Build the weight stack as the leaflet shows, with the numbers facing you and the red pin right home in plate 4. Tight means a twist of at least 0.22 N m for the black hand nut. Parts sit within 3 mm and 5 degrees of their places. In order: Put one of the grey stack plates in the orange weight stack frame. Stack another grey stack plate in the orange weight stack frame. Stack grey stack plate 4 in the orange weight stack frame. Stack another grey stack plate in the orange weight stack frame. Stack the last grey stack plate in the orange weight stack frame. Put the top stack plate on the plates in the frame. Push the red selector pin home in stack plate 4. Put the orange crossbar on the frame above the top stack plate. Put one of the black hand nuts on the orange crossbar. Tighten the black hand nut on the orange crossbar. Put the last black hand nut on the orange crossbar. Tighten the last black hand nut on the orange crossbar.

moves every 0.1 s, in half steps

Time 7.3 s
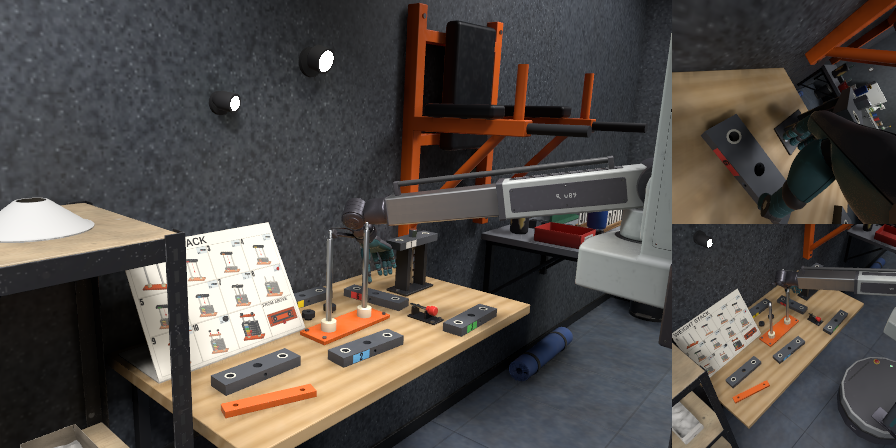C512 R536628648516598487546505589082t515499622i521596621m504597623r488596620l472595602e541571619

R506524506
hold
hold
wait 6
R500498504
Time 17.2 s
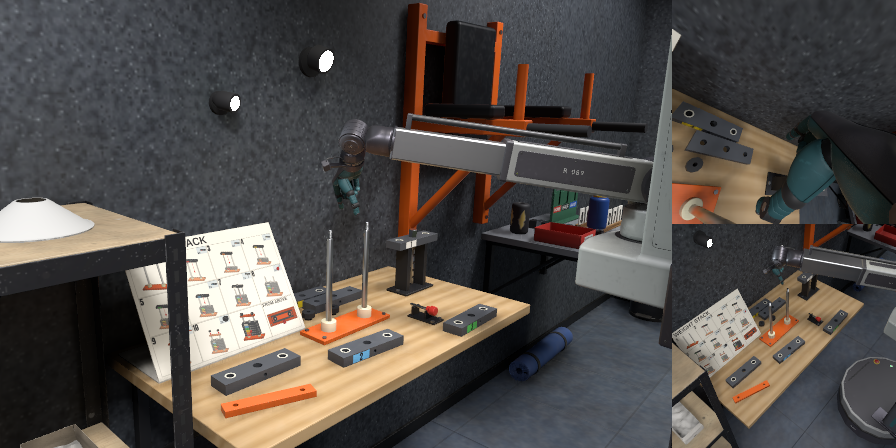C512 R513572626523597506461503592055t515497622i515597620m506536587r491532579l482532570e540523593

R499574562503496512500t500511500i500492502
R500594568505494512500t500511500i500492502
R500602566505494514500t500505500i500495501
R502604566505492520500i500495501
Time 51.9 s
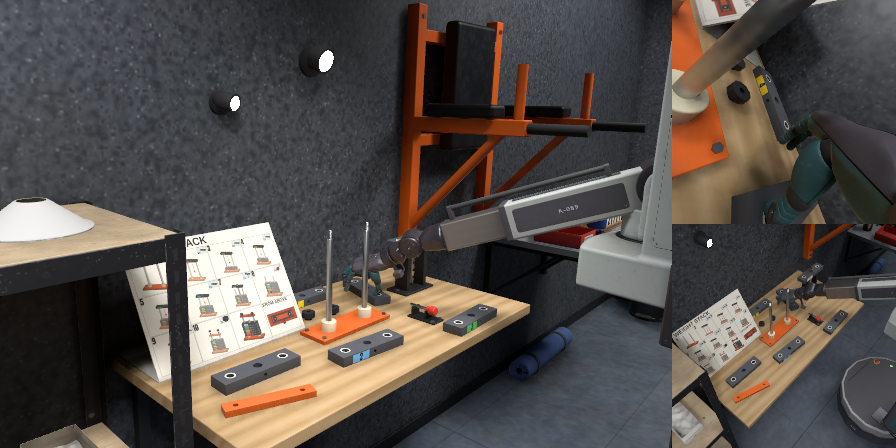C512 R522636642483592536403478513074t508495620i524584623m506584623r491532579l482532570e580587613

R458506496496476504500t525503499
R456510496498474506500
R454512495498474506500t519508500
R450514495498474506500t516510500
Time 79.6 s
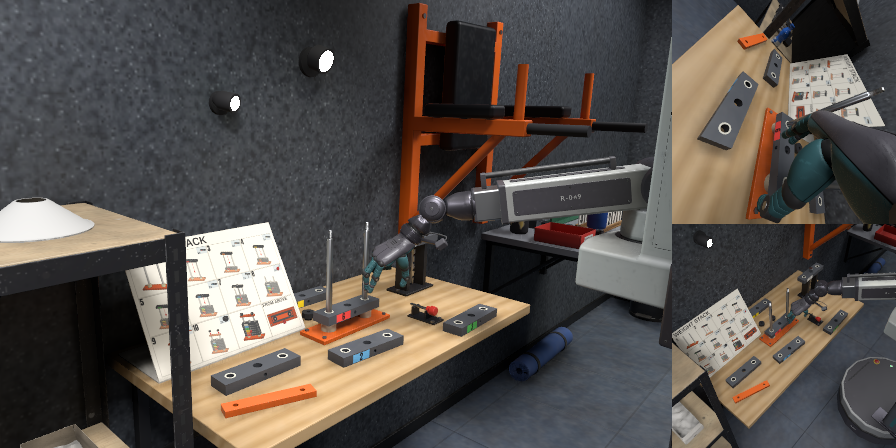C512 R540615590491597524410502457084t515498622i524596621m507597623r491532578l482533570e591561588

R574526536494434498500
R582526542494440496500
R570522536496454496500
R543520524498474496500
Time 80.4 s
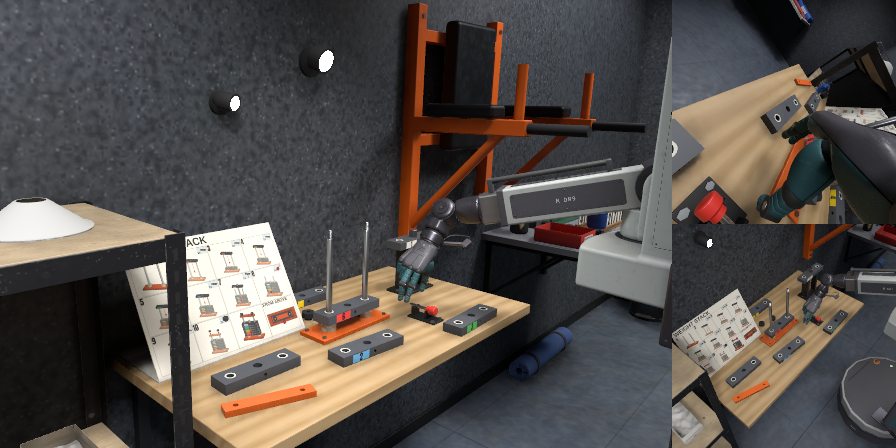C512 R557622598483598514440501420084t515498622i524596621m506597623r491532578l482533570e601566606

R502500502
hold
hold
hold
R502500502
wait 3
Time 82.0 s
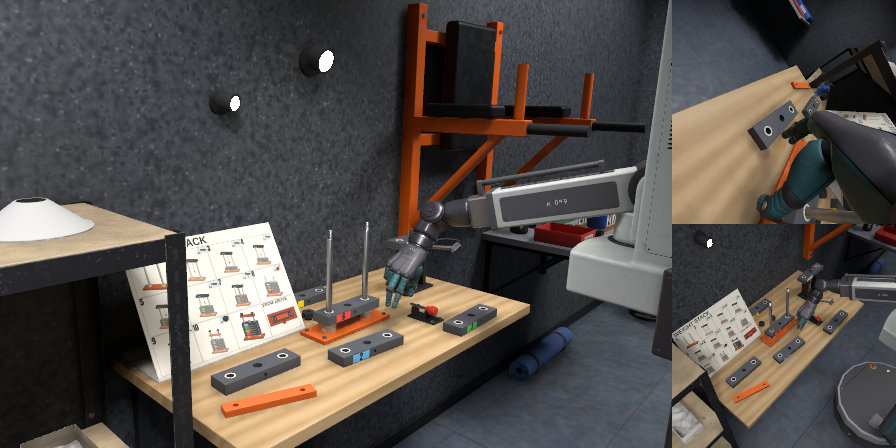C512 R547622586483598514440501420084t515498622i524596621m506597623r491532578l482533570e592566595

B492542499
B491546499
B491549500
B491553500
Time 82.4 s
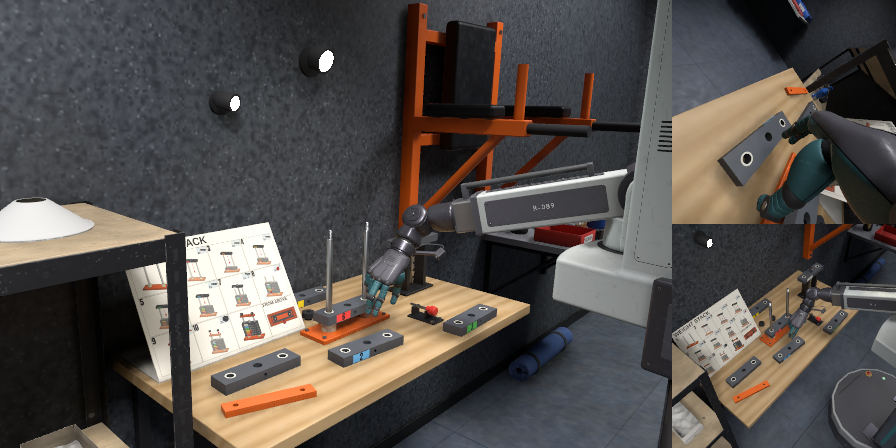C512 R533622570483598514440501420084t515498622i524596621m506597623r491532578l482533570e579566580

B490554500
B490556500
R500500502 B490557499
B489558499
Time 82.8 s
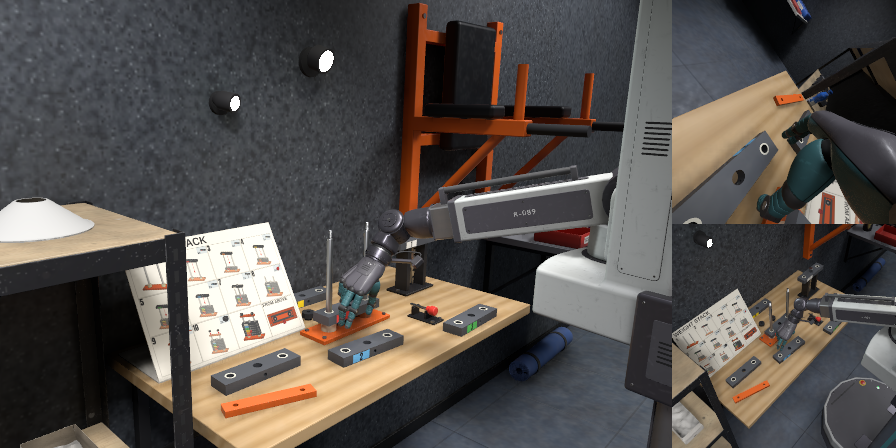C512 R517622552483598514440501420084t515498622i524596621m506597623r491532578l482533570e562566561

B489558500
B490557500
B490555500
B490552500
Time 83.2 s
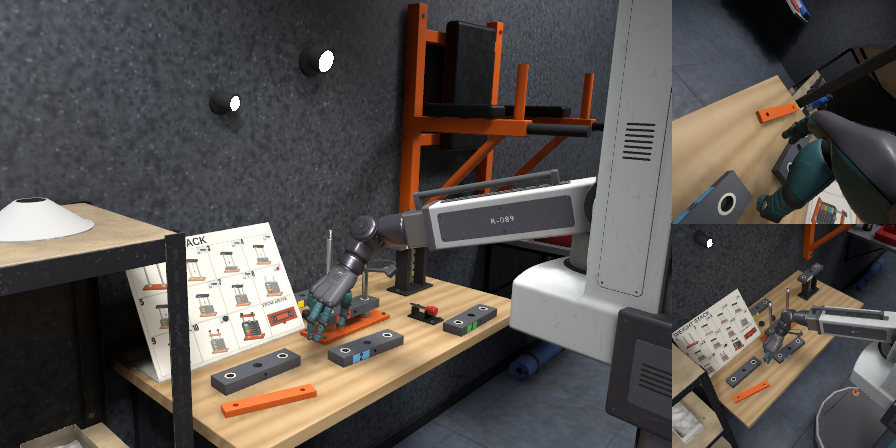C512 R500622533484598514440501420084t515498622i524596621m506597623r491532578l482533570e546566542

B490551499
B491548499
B492545500
B493541500
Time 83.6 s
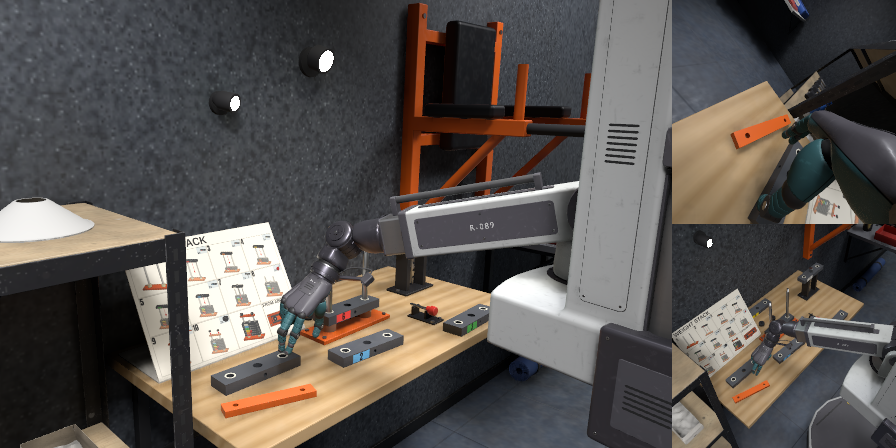C512 R487622517483598514440501420084t515498622i524596621m506597623r491532578l482533570e532566526

B494535500
B495530500
B495525500
B496520500
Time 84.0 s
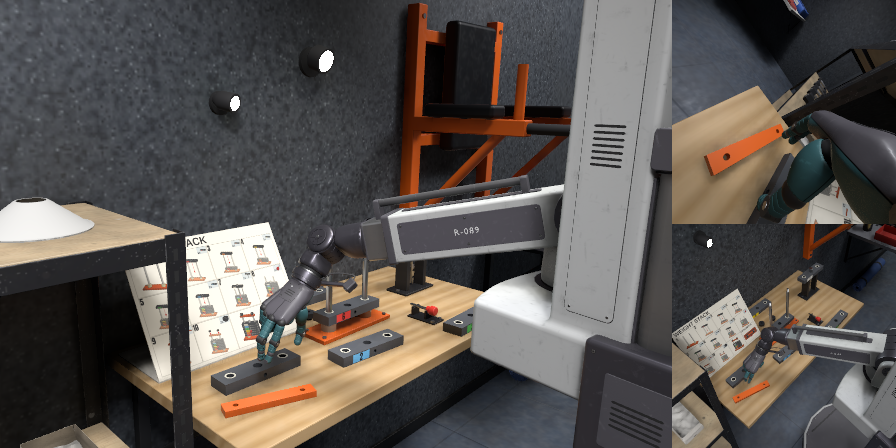C512 R478622508484598514440501420084t515498622i524596621m506597623r491532578l482533570e523566516

B497515500
B499509500
hold
hold
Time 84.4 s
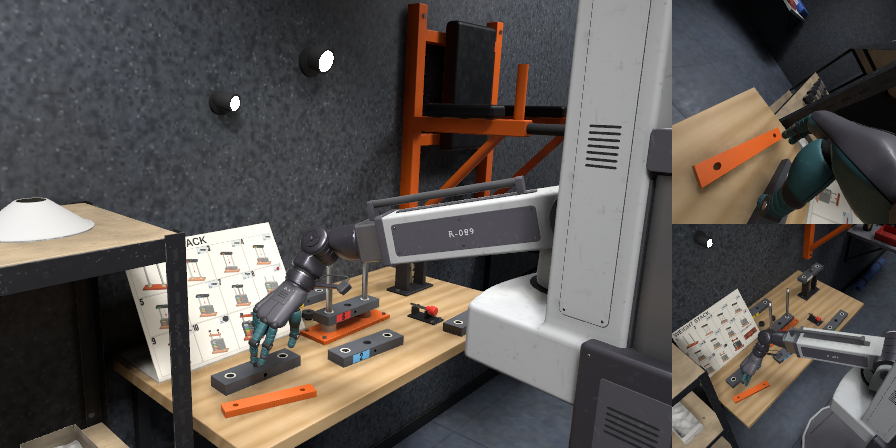C512 R476622506483598514440501420084t515498622i524596621m506597623r491532578l482533570e520566513

hold
hold
R498500506500490500500
R499502512500476500500
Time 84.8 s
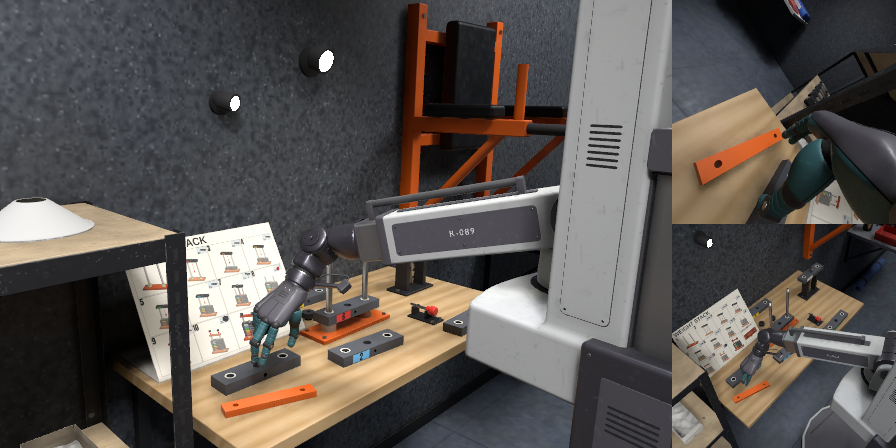C512 R476622506483598513444501417084t515498622i524596621m506597623r491532578l482533570e519566514

R497504520498460498500
R495508526498446496500
R492512532498438496500
R490516537498434496500
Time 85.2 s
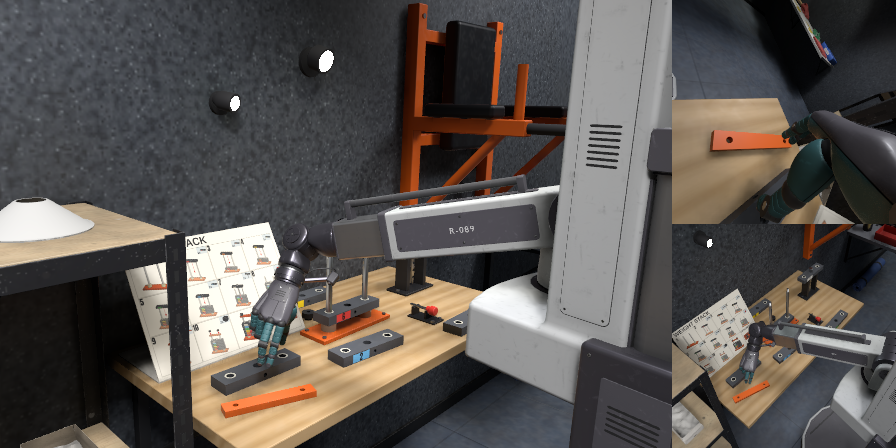C512 R475625511481598504482501402084t515498622i524596621m507597623r491532578l482533570e509568524

R484516541500434496500
R480512541500436496500
R480508539500436494500
R482502537502436494500
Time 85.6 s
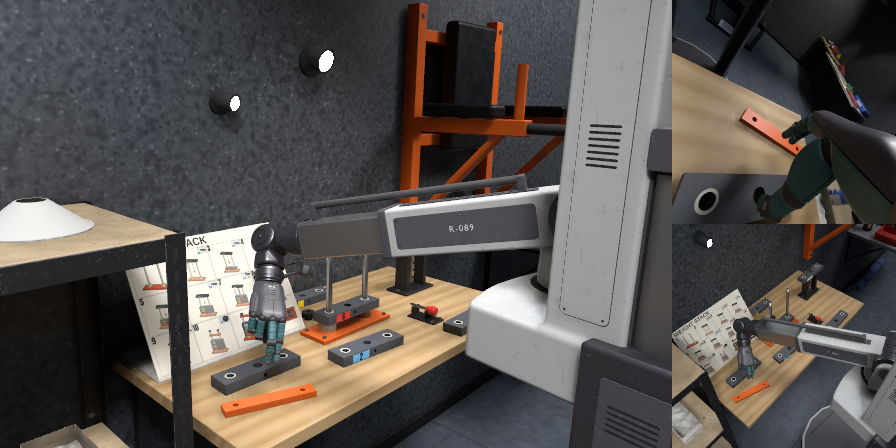C512 R471627519484599496531501405084t515498622i524596621m506597623r491532578l482533570e490571534

R484496533502436496500
R486496531502436498500
R487504527502440498500
R489514521502446498500
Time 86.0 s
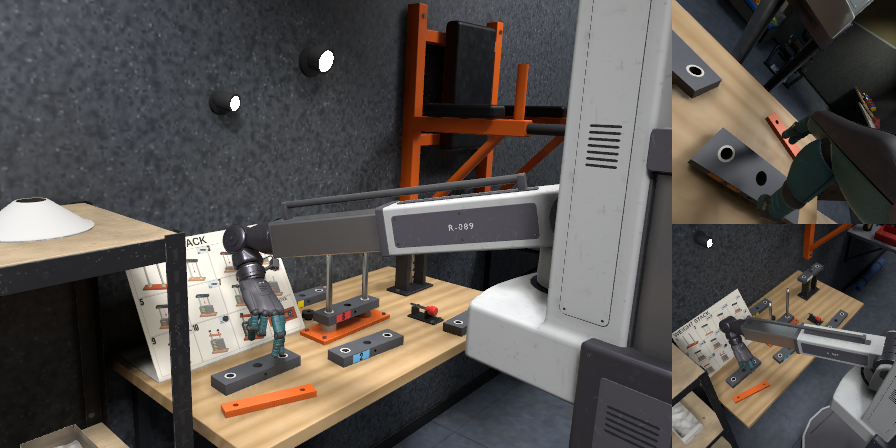C512 R468627525488599490570501428084t515498622i524596621m506597623r491532578l482533570e475572536

R493526514502462498500
R496532508502480498500
R498522504502492500500
hold
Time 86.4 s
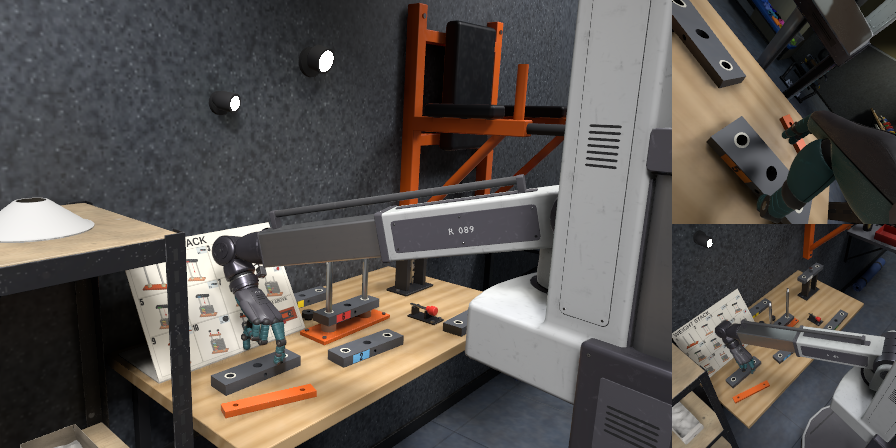C512 R467632526491599490579501439084t515498622i524596621m506597623r491532578l482533570e470576535

R502500500500500500500
hold
hold
hold
R498512498
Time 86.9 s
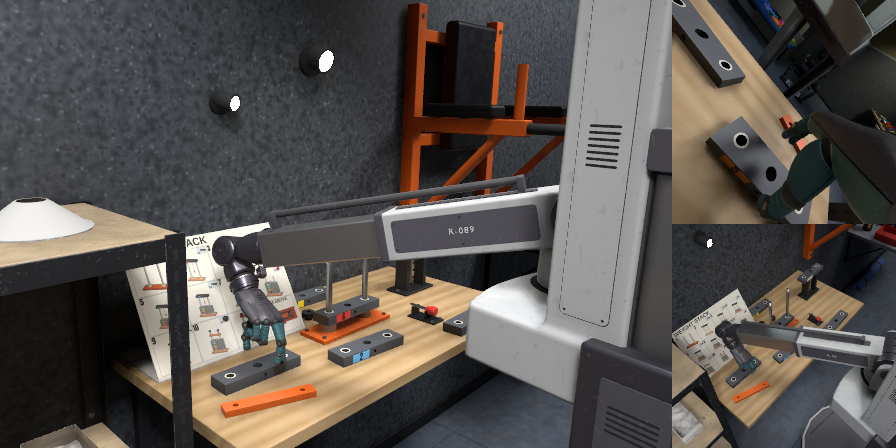C512 R467633526491599490579501439084t515498622i524596621m506597623r491532578l482533570e470576535

R496526494500502500500
R496536494
R498540498
R500532500
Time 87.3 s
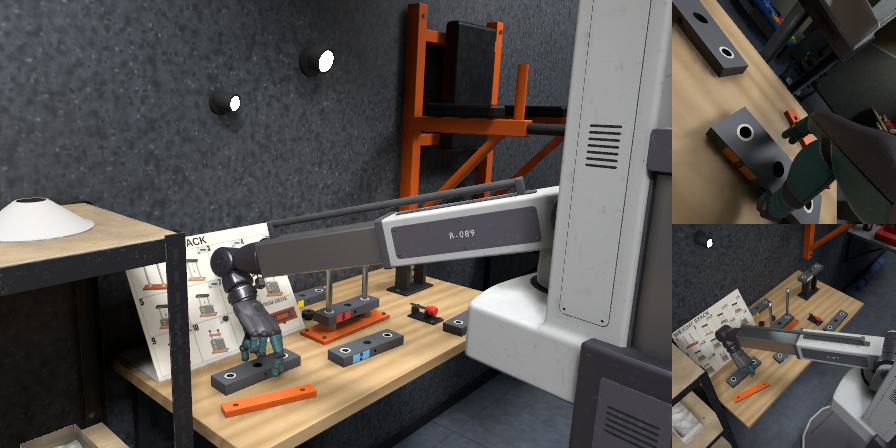C512 R466639525491599490579501438084t515498622i524596621m506597623r491532578l482533570e469583534

R502518502
R502506502
hold
hold
hold
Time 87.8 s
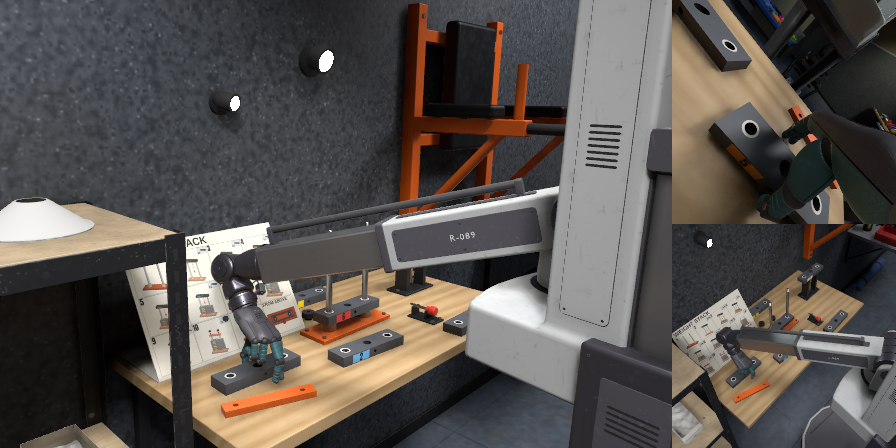C512 R467642524491599490579501438084t515498622i524596621m506597623r491532578l482533570e469585534

hold
R498498502
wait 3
R504500502t500502500i500497501m500498500
R506500502500502502500t500504500i500495501m500496500
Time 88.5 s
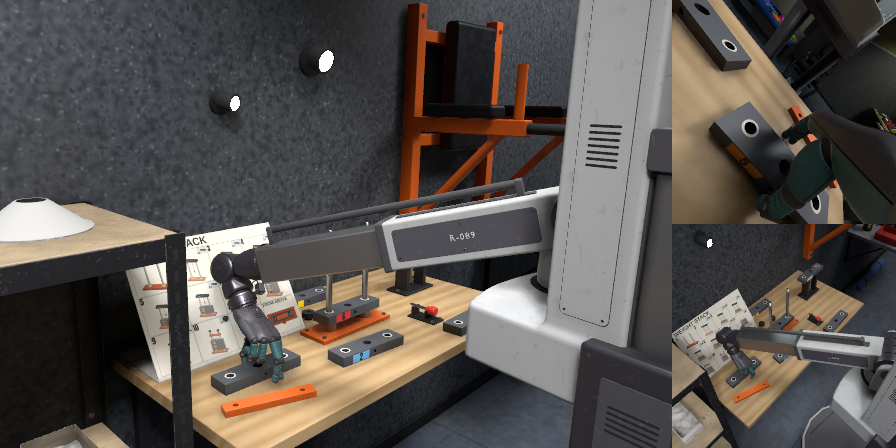C512 R467642524491599490579501438083t515498622i524596621m506597623r491532578l482533570e469585534

R506500502
R506500500t500504500i500496501m500496500
Rt500504500i500495501m500496500
Ri500492501m500496500
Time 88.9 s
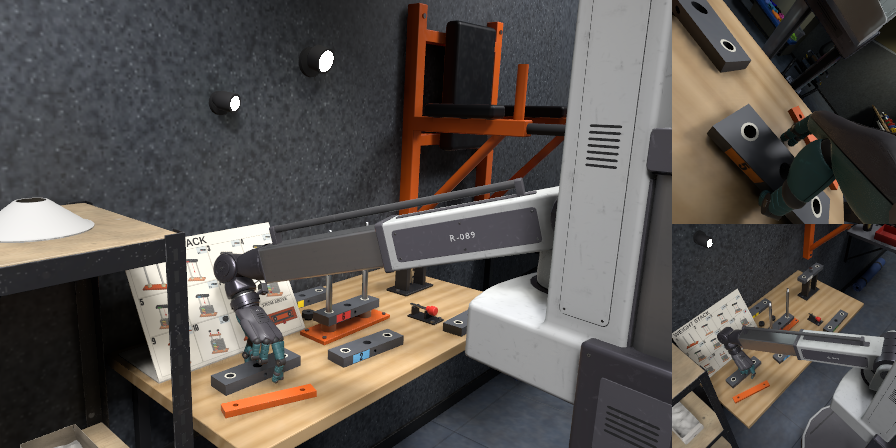C512 R468642524490599490578502438074t515502622i524590623m506592623r491532578l482533570e470585533

Rt500499500i500495500m500496500
Ri500497500m500496500
Ri500498500m500495500
Ri500496500m500495500
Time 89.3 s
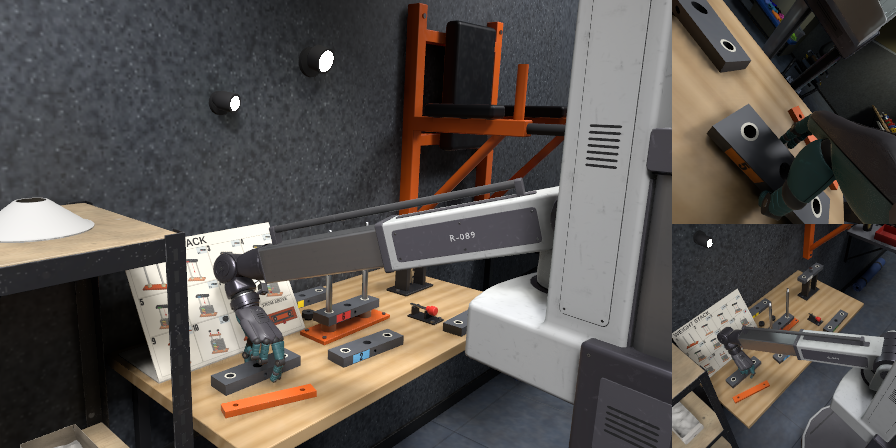C512 R468642524490599490578502438069t515501622i524584623m506587623r491532578l482533570e470585533

Rm500495500
Rm500495500
Ri500497500m500495500
Ri500496500m500494500
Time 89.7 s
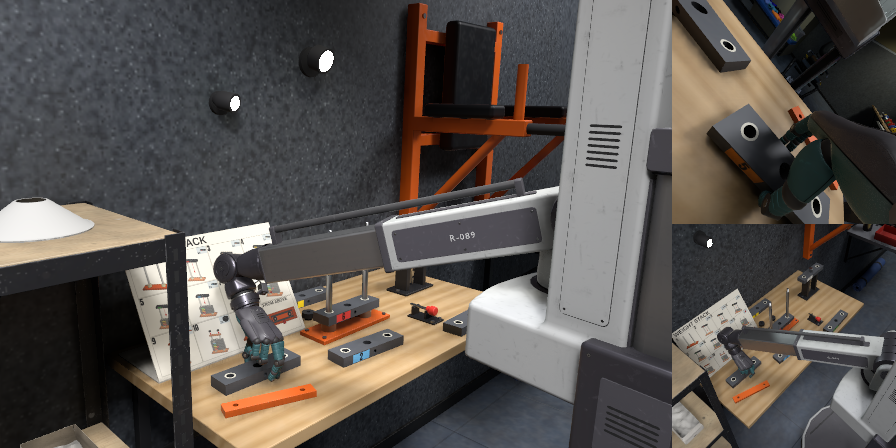C512 R468642524490599490578502438064t515501622i524580623m506581623r491532578l482533570e470585533

Rm500494500
Ri500496500m500494500
Ri500494500m500494500
Ri500494500m500494500
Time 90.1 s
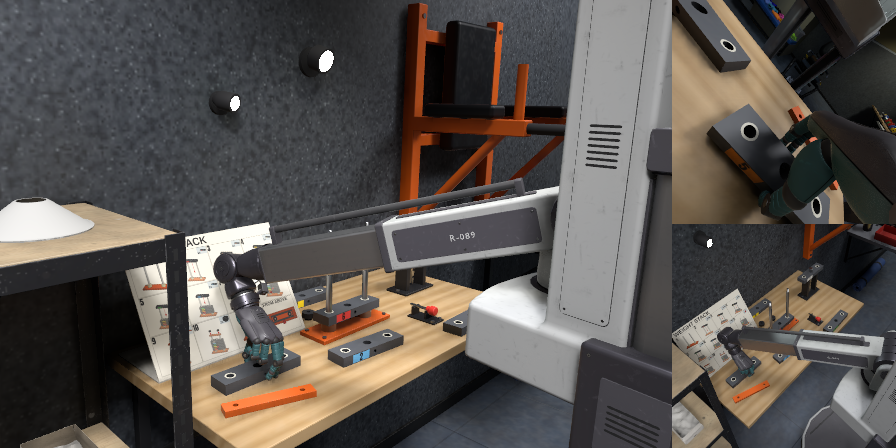C512 R468642524490599490578502438058t515501622i524574623m506573623r491532578l482533570e470585533

Ri500494500m500494500
Ri500498500m500494500
Rm500494500
Rt500507500i500494499m500496498
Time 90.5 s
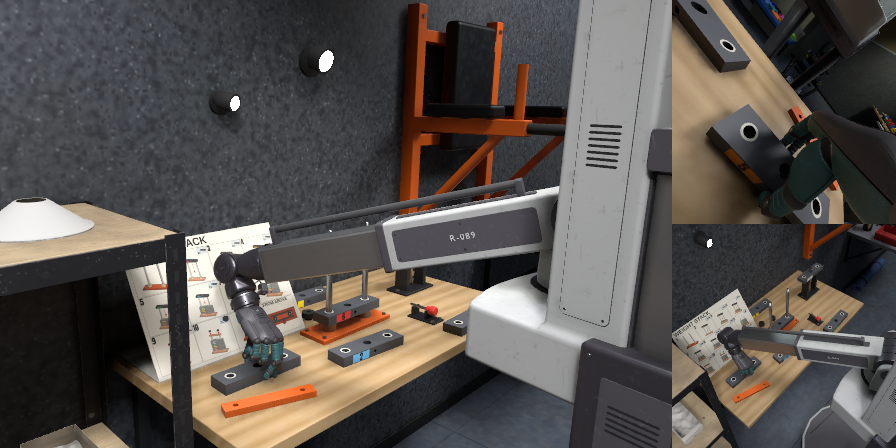C512 R468642524490599490578502438053t516501622i524571623m506568624r491532578l482533570e470585533

Rt500520499i499488498m500491496r500499496l501499498
Rt501532496i498482496m499485493l502499496
Rt502534494i497480495m499483492r500499496
Ri497479495r500499496l502500496
R502500502r500499496l501499496
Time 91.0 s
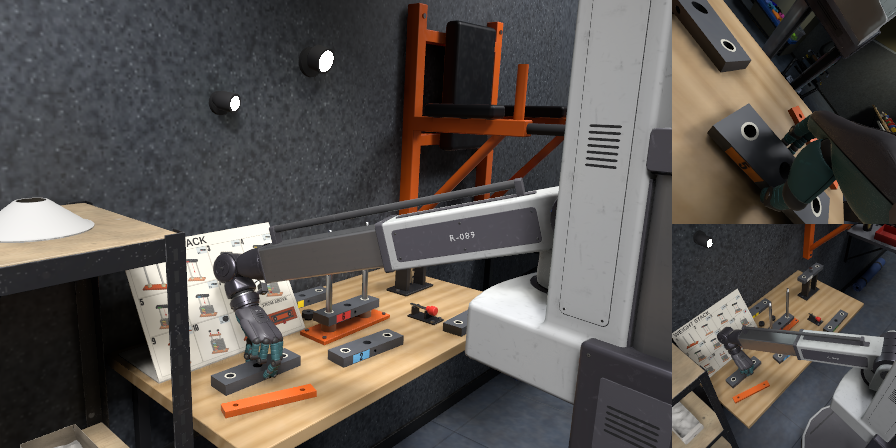C512 R467642524489599490578502438048t515506624i523571623m506567623r492530574l483531566e470585533

Rr500499496l501499496
Ri498478494r500499496l501499496
Rr500499496l501500496
R502498502m499482493r500499496
R502494502r500499496l500500497
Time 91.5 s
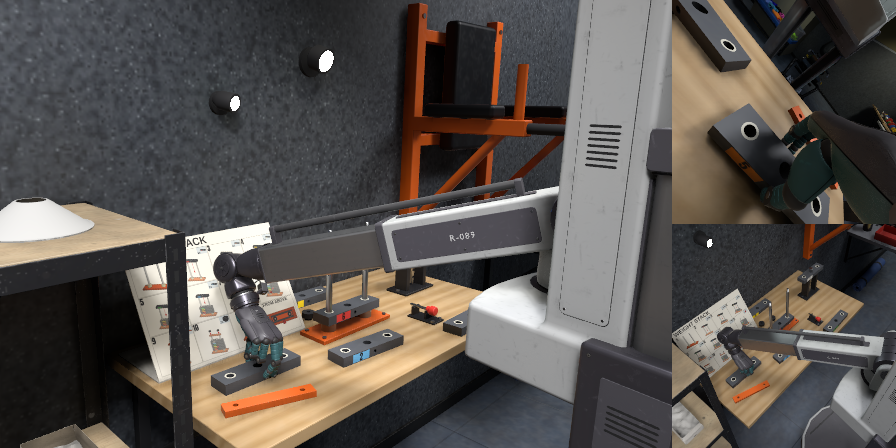C512 R467642524489599490578502438048t515506624i524571623m506567623r492529569l483531559e470585533

R502488502r500500496
R502480502
R502472500r500500497
R502464500
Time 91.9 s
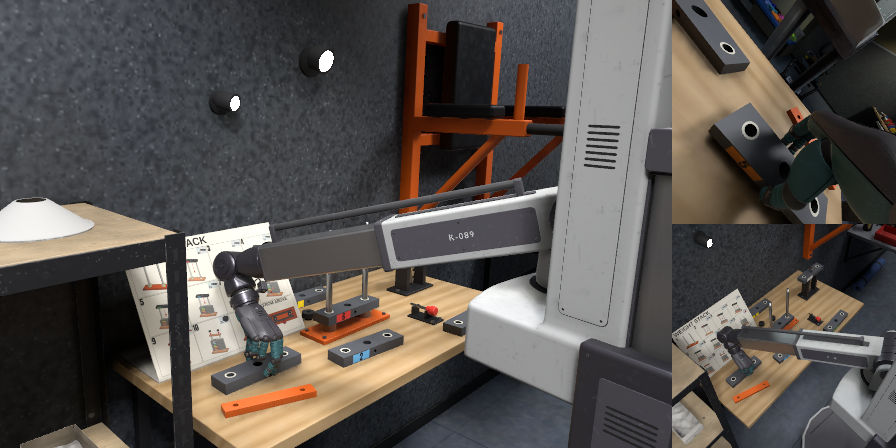C512 R467640524490599490578502438049t516506624i524572623m506568624r492529566l483530557e470583533

R502464502
R504458502
R504464502
R502474502
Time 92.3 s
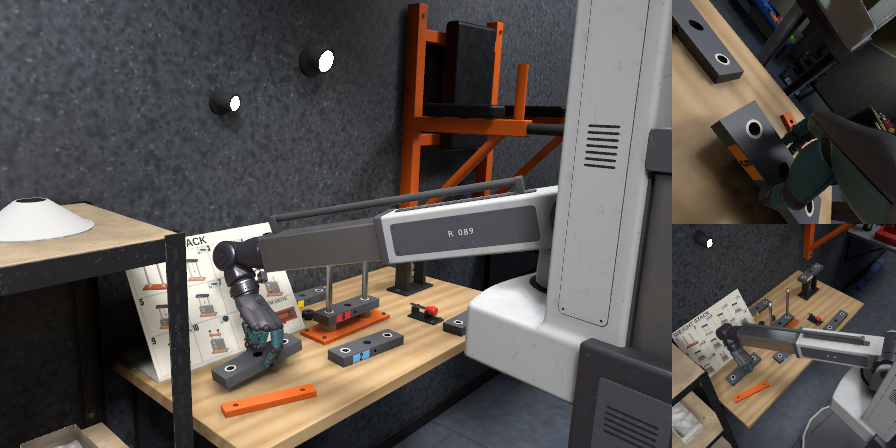C512 R468635524490599490578501438049t517506624i524572623m506568624r492528565l483530557e470578533

Rt499531493r500501498l501501500
hold
hold
R504484500502500502500
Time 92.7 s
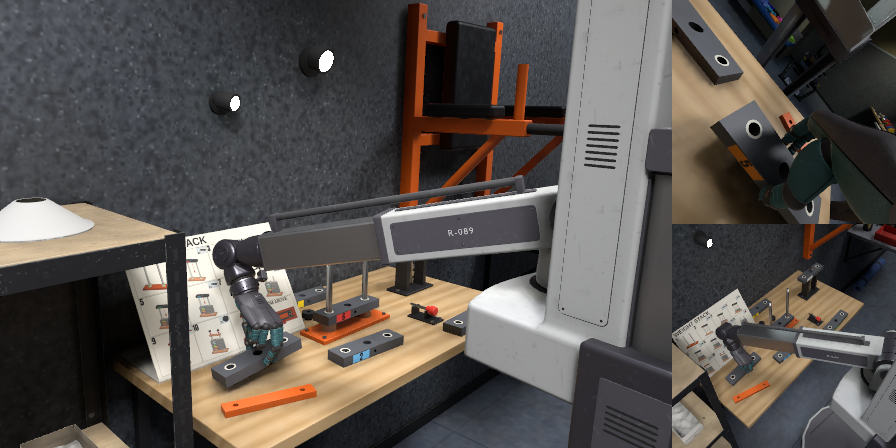C512 R467634525490599490578501438049t516506624i524572623m506568624r492529564l483531556e470578534

R504478502502502504500
R506472506502510508500t501533493i497479495m500482492
R509468510503516510500
R513466509503522512500
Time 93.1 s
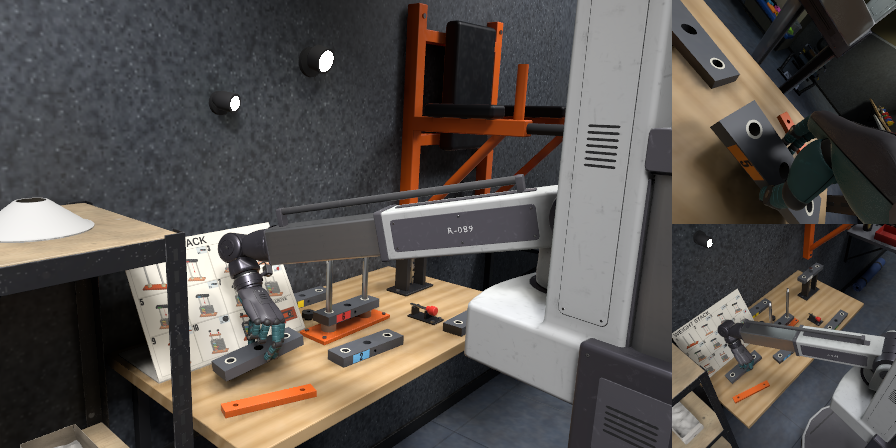C512 R468631526486599492574505433049t517506624i523572623m506569624r492529564l483531556e474574534

R515464513505526512500
R517464515507530512500
R515464517507534514500
R515466517507534514500
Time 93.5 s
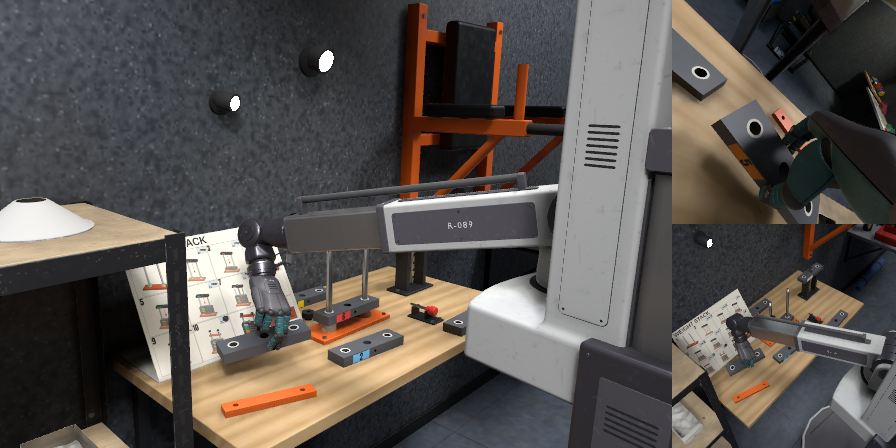C512 R470626529477597501556514418049t517507624i523572623m507569624r492529564l483531556e485568537

R515466519509534512500
R513466517509534510500
R513466517507534510500
R513466517504532508500
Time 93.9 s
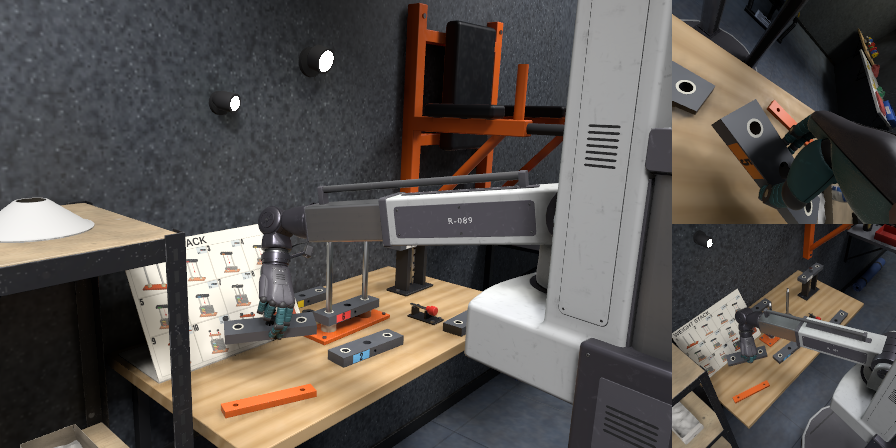C512 R472621533472595513532521408049t518507624i523573623m507569624r492529564l483531556e495562538

R511466519504530504500
R509464522504532502500t499532493i498478495m499481491
R509462522502532502500
R509462520500532502500
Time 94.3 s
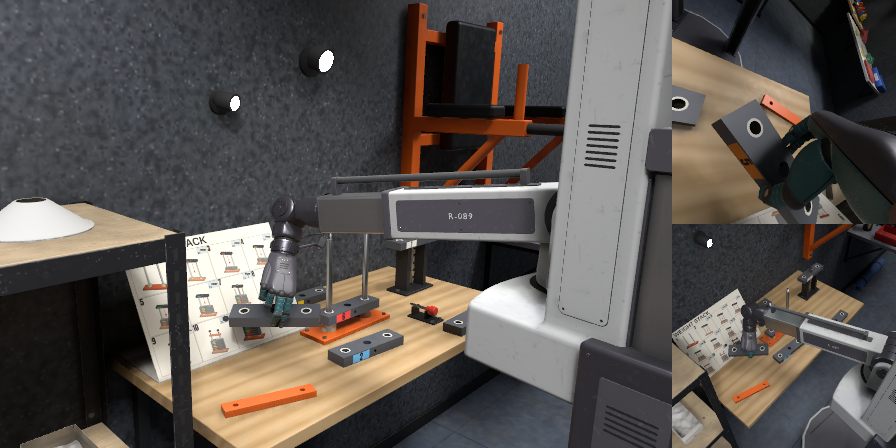C512 R474615538475595520509523403049t518507624i524573623m507569624r492529564l483531556e501557540

R509462522500532502500
R507462524502532500500
R505460524502530500500
R505458524502530500500
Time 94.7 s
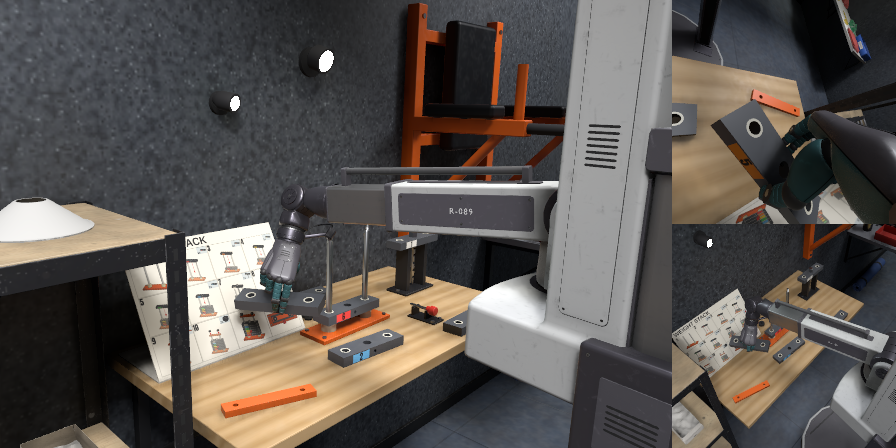C512 R475609543481595526486523404049t517507624i524573623m507570624r492529564l483531556e506552543

R505456526502532502500
R504456528502532502500
R504456528500530500500
R502452528502530500500
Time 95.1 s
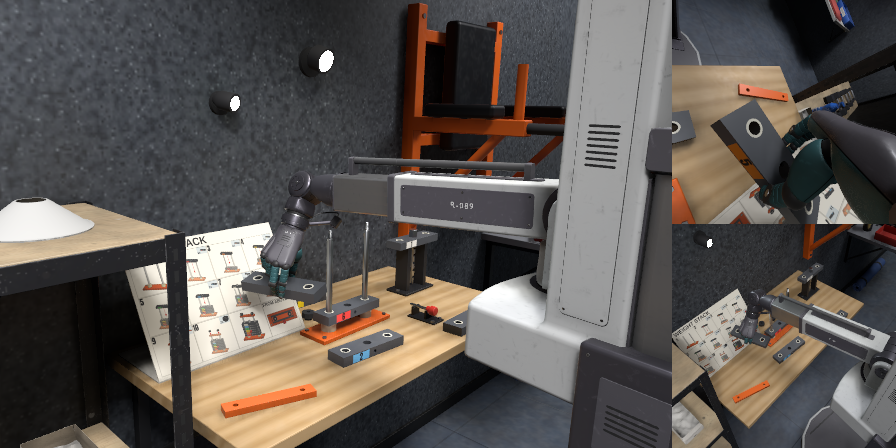C512 R476602549488595529463523410049t517507624i524573623m507570624r492529564l483531556e509546546

R502452530502532500500
R502450530502532502500
R500450532502532502500
R502450532502530500500
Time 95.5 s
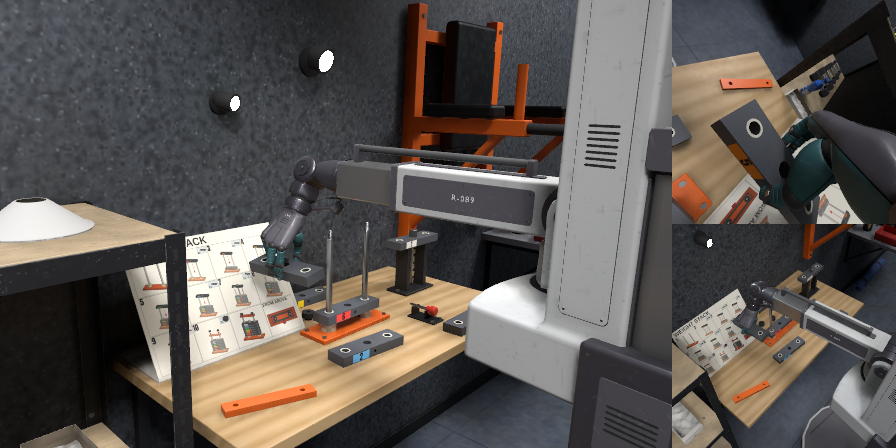C512 R476594556495595531442523422049t517507624i524573623m507570624r492529564l483531556e511539549

R502450532502530500500
R502448532502532500500
R502448532502532500500
R504452534502532500500
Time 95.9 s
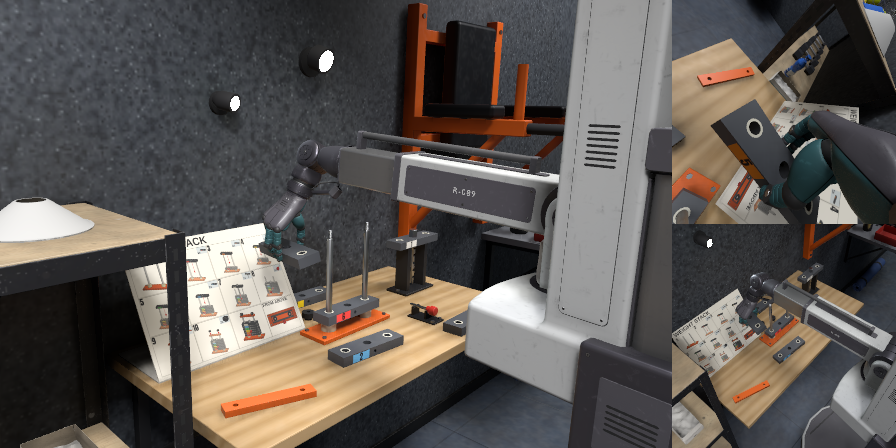C512 R476585564503595532426523437049t517507624i524573623m507570624r492529564l483531556e512532552

R506452534502532500500
R508452534502532500500
R512454533502530500500
R514458531502530500500
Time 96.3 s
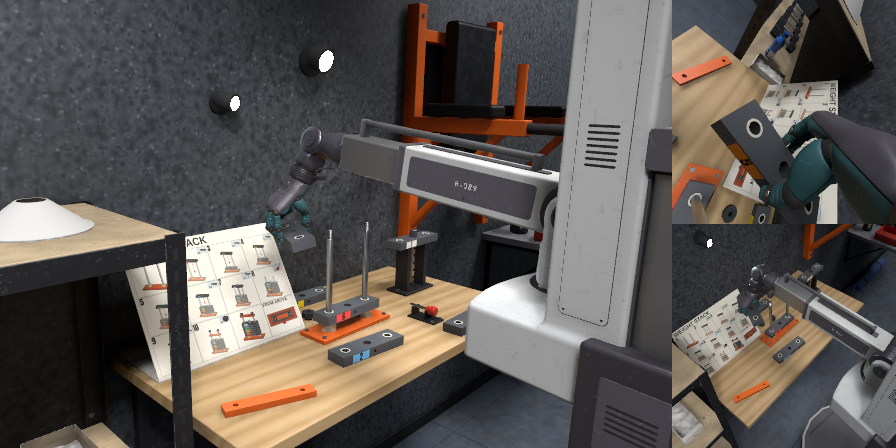C512 R478577571510595530413523457049t517507624i524573623m507570624r492529564l483531556e514525555

R514460531502532500500
R516462531502532500500
R522464531500532500500
R526468529500530498500
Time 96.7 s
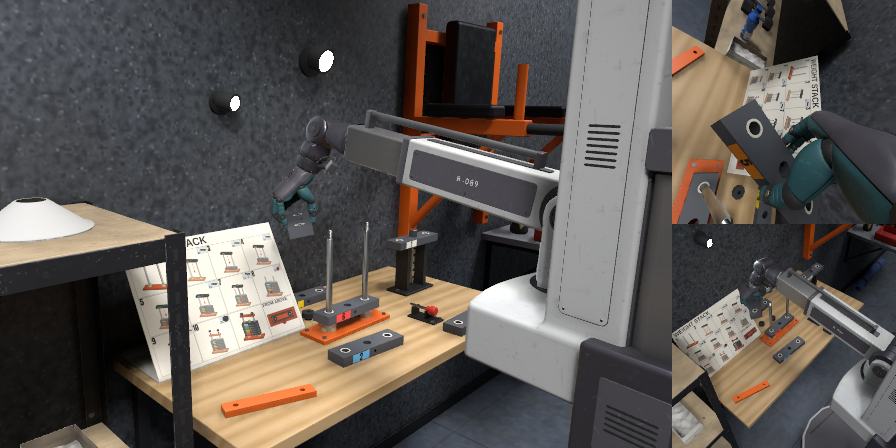C512 R481572577516595527405523477049t517507624i524573623m507570624r492529564l483531556e517520557

R525470527502530498500
R529474526502532500500
R533478524502532500500
R535480524502530498500t499531493i498478495m498479491
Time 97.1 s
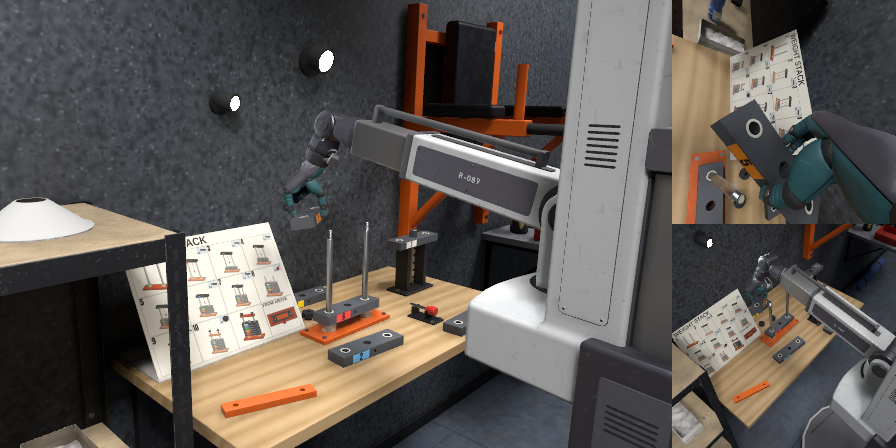C512 R488568584523595522403523503049t517507624i524573623m507570624r492529564l483531556e521518558

R535482524502530498500
R537484524500532498500
R541486524500532500500
R543488522502532500500
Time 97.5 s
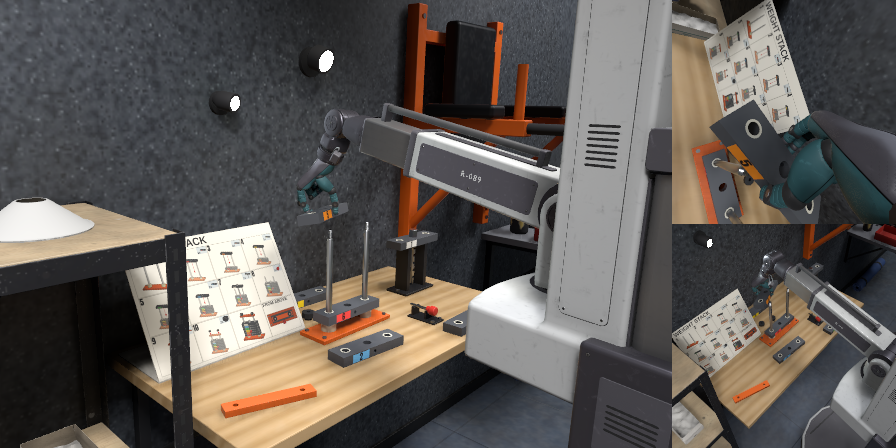C512 R496567589527595516406523525049t517507624i525573623m507570624r492529564l483531556e526517560

R543490520502530498500
R543490520500528498500
R541492518500526498500
R535494514500524498500
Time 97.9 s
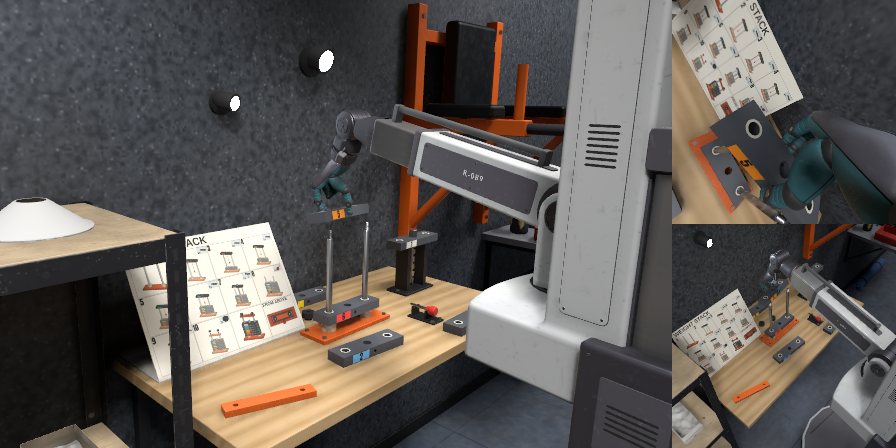C512 R505567593530595509414523545049t516507624i525573623m507570624r492529564l483531556e532517560

R531496512500520498500
R525496509500514498500
R514494505500510498500
R508494502t501531493i497479495
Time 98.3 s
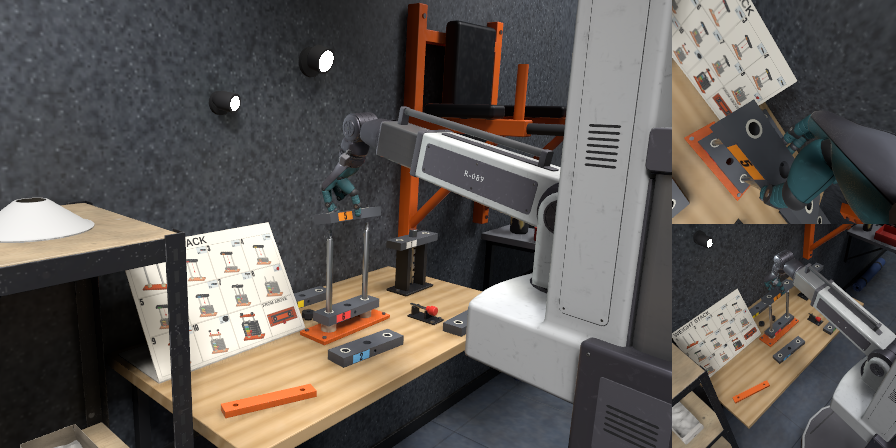C512 R511569595531595505420523555049t516507624i525573623m507570624r492529564l483531556e535519561

hold
R502490500
R500490500500500498500
hold
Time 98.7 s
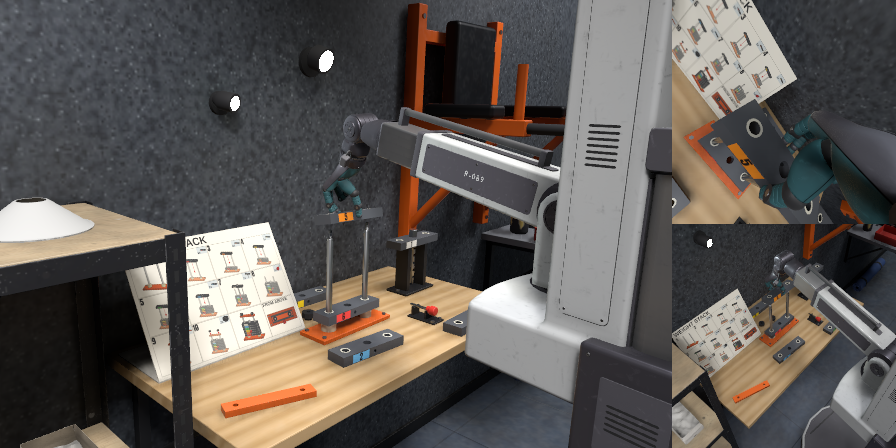C512 R511569595531595505420523556049t517508624i525573623m507570624r492529564l483531556e535519561

R500488500
hold
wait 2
R502488498
hold
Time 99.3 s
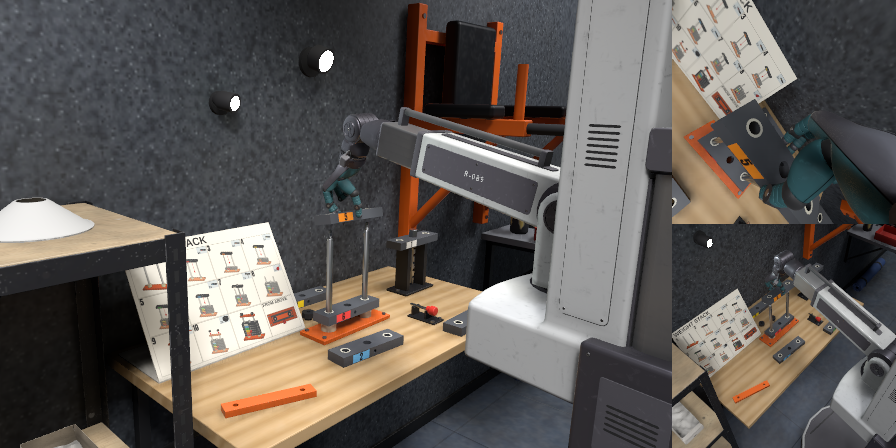C512 R511569595531595505420523556049t517508624i525573623m507570624r492529564l483531556e535519561

hold
hold
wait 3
R498492502502500498500
R498498504506502498500
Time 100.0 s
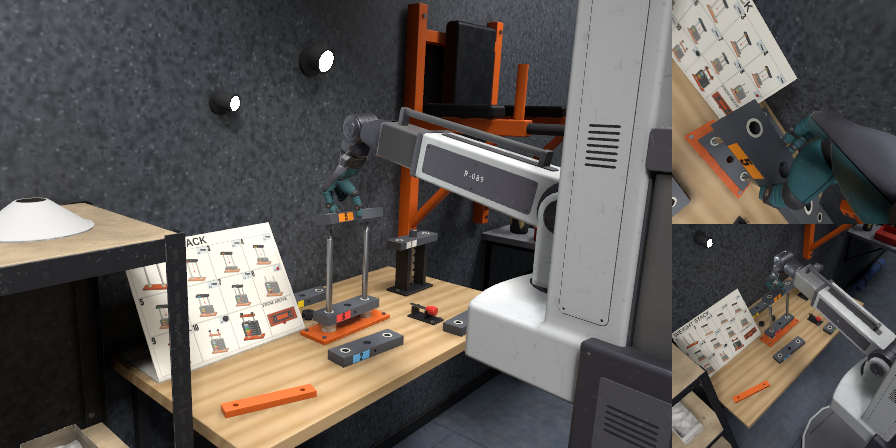C512 R511569595532595506420523556049t517508624i525573623m507570624r492529564l483531556e535519561

R498504506508502502500
R498508504512500505500
R502508500515500509500
R504508496515500513500
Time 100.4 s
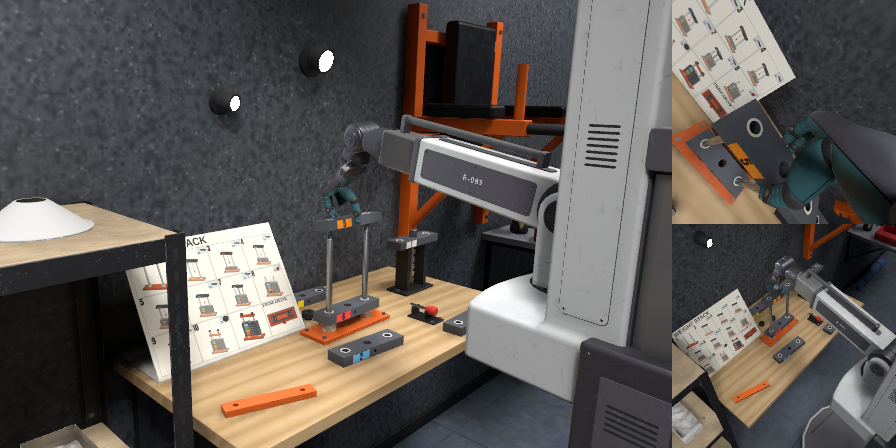C512 R511573596528595514420515558049t518508624i525573623m507570624r492529564l483531556e537524557

R506506496513500513500
R504502496509500510500
R502498498506500506500t499532493i497478495m499481492
R502496498
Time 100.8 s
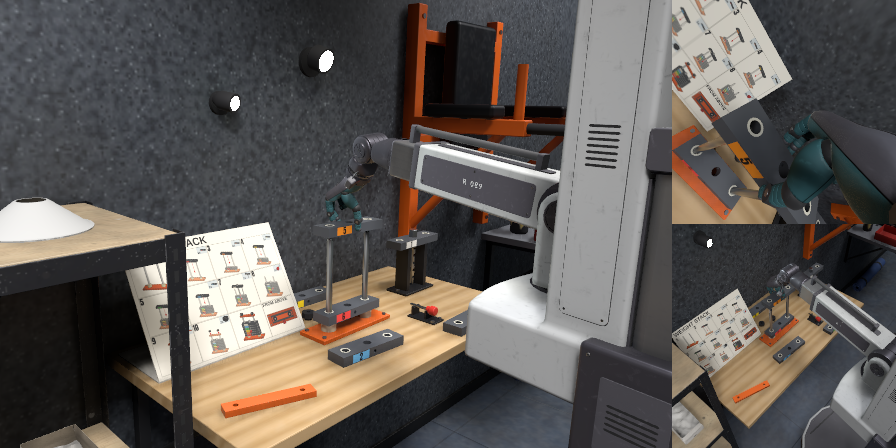C512 R511576596520596521419504559049t518507624i524573623m507570624r492529564l483531556e541529553

hold
R502488498500500500500
R500488500
hold
